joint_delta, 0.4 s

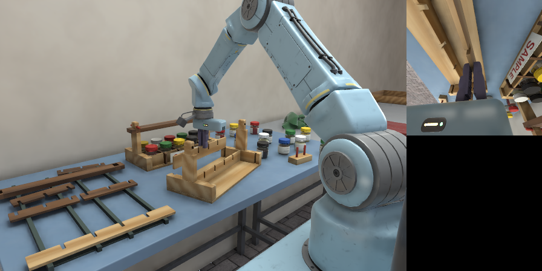R joints 20 43 10 90 -22 58 50, 605 -134 100, -3 4 -100, 96 27 -2, 5. Torso joints 519. Base. Camera -94 486 383, 72 -64 -26, -67 -75 0

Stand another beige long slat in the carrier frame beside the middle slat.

R501510498502503486503495
